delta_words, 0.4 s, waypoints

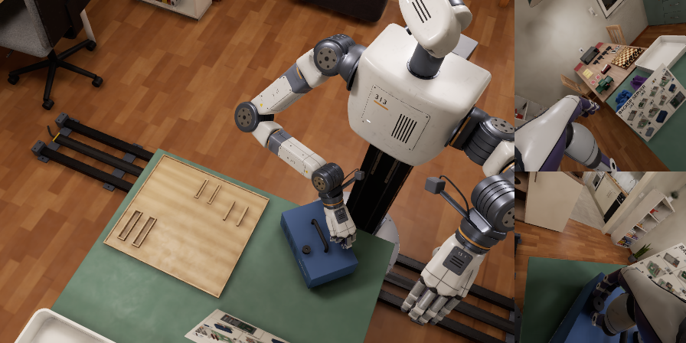R 293 1374 594, 2 100 -5, 44 -5 -90, 23, tips 13 28 124, 24 67 126, 6 66 126, -9 40 59, -21 41 53. L 336 884 286, 0 100 0, 62 0 79, 96, tips 15 12 123, 21 -106 124, 4 -106 125, -13 -107 122, -28 -104 102. Base. Camera 1487, 2 86 51, 100 -3 0

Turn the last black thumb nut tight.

R left 1 near 1 ccw 42 open 5t501497500i500502500m500502499r500500503l500500503 L left 1 near 1 B500500500
